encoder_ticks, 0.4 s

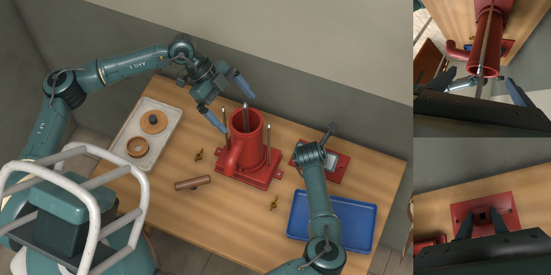R joints 74 27 -91 65 -118 52 37, 663 -168 26, 48 8 -87, 17 -99 1, 37. L joints 87 30 -77 76 -63 69 132, 548 20 257, -1 -71 -71, 100 -1 0, 110. Torso joints 248. Base. Camera -92 -484 1532, 36 35 -86, 58 -81 -9
2885,2355,1014,2784,705,2635,2471,37,3035,2384,1172,2915,1329,2828,3548,110,248,0,0,2048

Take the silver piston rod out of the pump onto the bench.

2884,2356,1013,2787,703,2635,2474,47,3035,2384,1172,2915,1329,2828,3548,110,248,0,0,2048
